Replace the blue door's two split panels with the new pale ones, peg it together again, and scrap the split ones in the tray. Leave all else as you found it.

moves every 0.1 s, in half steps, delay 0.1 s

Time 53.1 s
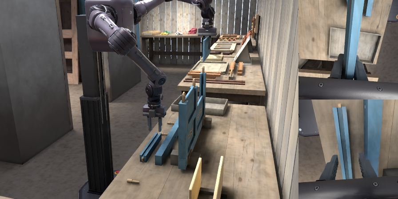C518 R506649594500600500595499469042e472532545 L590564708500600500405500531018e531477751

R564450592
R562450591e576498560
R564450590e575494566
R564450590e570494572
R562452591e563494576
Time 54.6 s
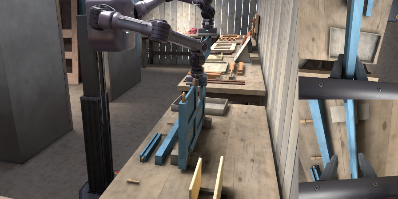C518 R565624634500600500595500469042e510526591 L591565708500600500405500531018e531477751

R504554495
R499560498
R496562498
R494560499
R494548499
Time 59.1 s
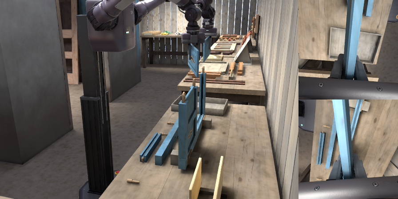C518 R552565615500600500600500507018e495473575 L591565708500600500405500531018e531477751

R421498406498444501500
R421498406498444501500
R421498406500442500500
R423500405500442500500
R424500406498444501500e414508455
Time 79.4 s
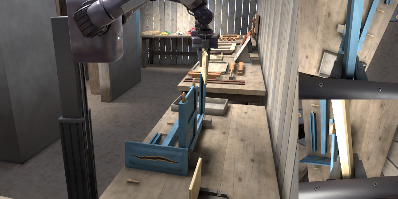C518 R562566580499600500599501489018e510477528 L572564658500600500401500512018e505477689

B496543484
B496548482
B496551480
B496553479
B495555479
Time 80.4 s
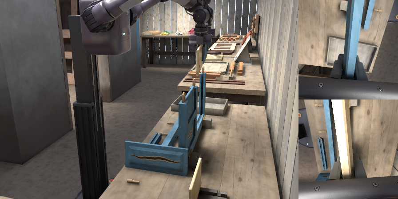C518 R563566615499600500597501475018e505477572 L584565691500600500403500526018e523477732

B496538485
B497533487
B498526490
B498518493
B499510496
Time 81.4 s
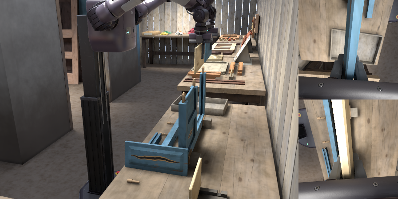C518 R566566630499600500595501468018e504477590 L592565705500600500405500532018e533477749

hold
hold
hold
hold
R494508494
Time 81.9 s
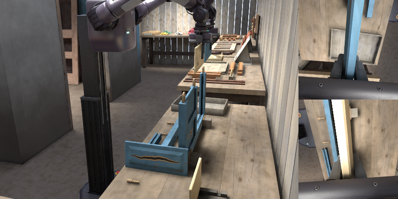C518 R566566631499600500595501469018e504477590 L592565706500600500405500532018e533477749

R492518495501500497500
R493520497
R496516498502500499500
R496516498
R496518498502500499500
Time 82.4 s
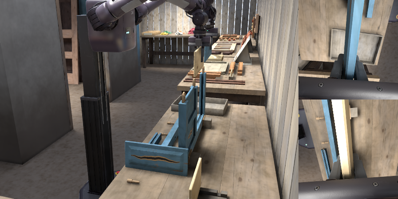C518 R566571630500600500595500469018e505479588 L592565705500600500405500532018e533477749

R494520499
R494520499502500499500
R496518500
R497516502502500499500
R497516502
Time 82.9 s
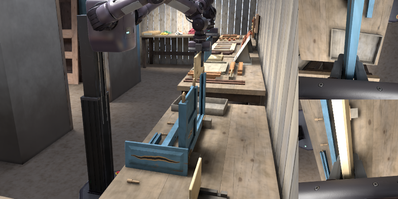C518 R566577631501600502595500469018e506483587 L592565705500600500405500532018e533477749

R497514499
R497512499
R494510499
R494506499
R496502498
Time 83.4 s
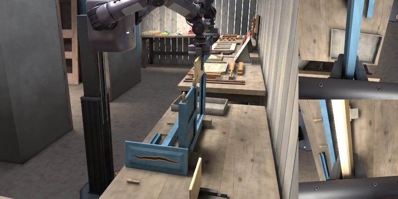C518 R566582631501600502595500469018e507485587 L592565705500600500405500532018e533477749

R496500498 L496496500
R495498496
R493496493
R494496490
R495498492
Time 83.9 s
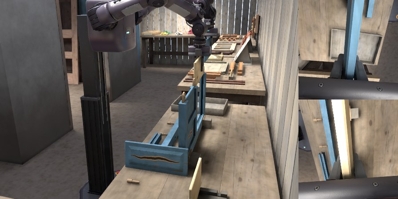C518 R566583631501600502595500469018e507486586 L592565706500600500405500532018e533477749

R493498493
R493502493
R496504493498500501500
R495508496497500502500
R495508496
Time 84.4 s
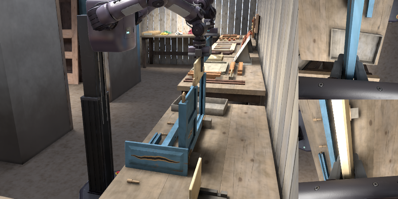C518 R566583630501600502595500469018e507486586 L592565706500600500405500532018e533477749

R496512498
R496512500
R496508500498500501500
hold
hold
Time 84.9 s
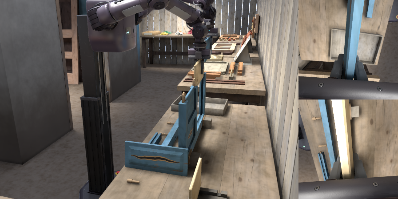C518 R566587630500600501595500469018e509488588 L592565705500600500405500532018e533477749

hold
R494508499
R496522498499500498500
R496546498e511526514
R496564498e515536519
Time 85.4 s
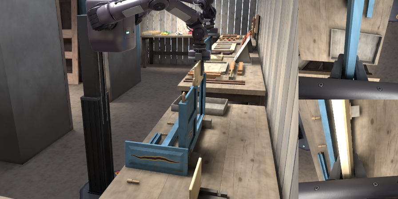C518 R566589630500600500595500469018e509490589 L592565705500600500405500532018e533477749

R496576498
R496580498
R496580498
R494580499
R496580498
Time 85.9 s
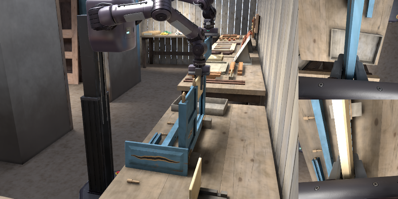C518 R566610631500600500595500469018e513502592 L592565705500600500405500532018e533477749

R497578499e505580518
R497578499e501586521
R496578498e498580527
R496568498e495570529
R497556499e493562530
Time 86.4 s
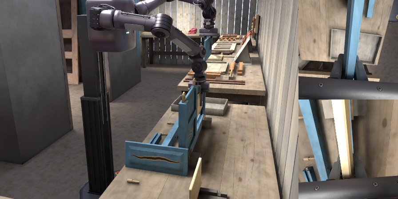C518 R566631630500600500595500469018e513522596 L592565705500600500405500532018e533477749

R497542499e491552527
R496532498
R496524498
R496516498
R497506499
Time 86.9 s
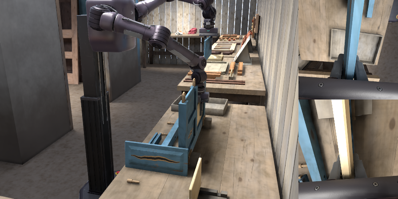C518 R566645630500600500595500469018e511534601 L592565705500600500405500532018e533477749

hold
hold
hold
R497496499
hold
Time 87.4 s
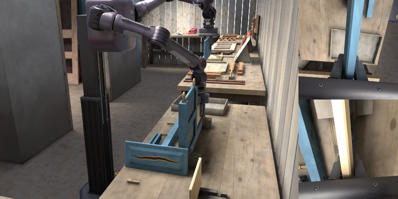C518 R566647631500600500595500469018e510535602 L592565705500600500405500532018e533477749

hold
hold
R494494499
hold
hold
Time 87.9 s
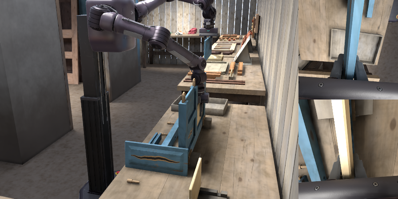C518 R566647631500600500595500469018e510534602 L592565706500600500405500532018e533477749

hold
hold
R497498499500500500524
hold
hold
hold
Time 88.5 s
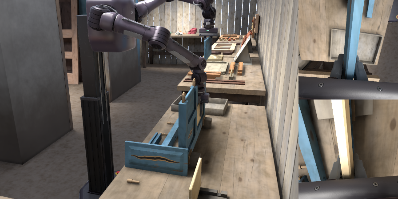C518 R566647631500600500595500469018e510534602 L592565705500600500405500532018e533477749

hold
hold
hold
hold
R493498497
hold
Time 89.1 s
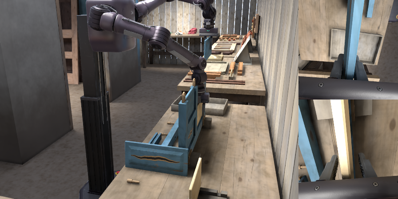C518 R566647631500600500595500469042e510534602 L592565706500600500405500532018e533477749

R493492497
R496484498
R496464498
R494438499
R494420499
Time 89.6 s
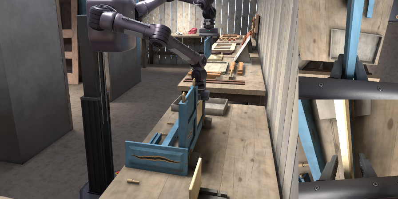C518 R566643631500600500595500469042e511532599 L592565705500600500405500532018e533477749

R494414499
R485424502501500502510
R469446508
R444472517500500500500e492478469
R418494524e491492468
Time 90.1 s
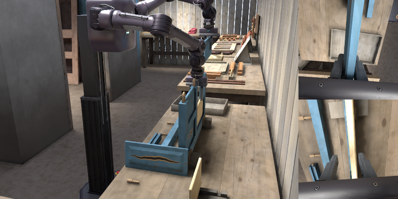C518 R563623632500600500595500469042e512520589 L592565705500600500405500532018e533477749

R401508523e488506467
R393516514e486512466
R397526487
R407536455
R415542431
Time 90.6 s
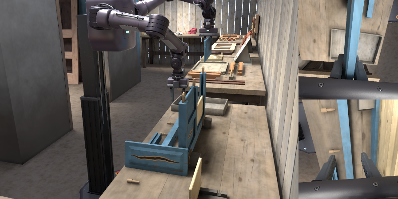C518 R538626635501600500595499469052e507520578 L592565706500600500405500532018e533476749

R418546419
R420548416e450510430
R419546417e448508436
R425548422e437522438
R434552433e428538444
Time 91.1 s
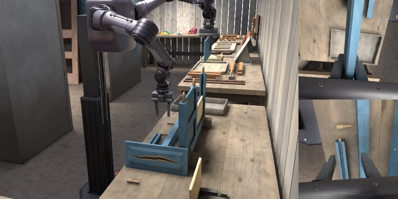C518 R514640612500600500595500469052e494524558 L592565705500600500405500532018e533477749

R450558447e438546462
R470564467e464544488
R485558484
R494542494
R498524501
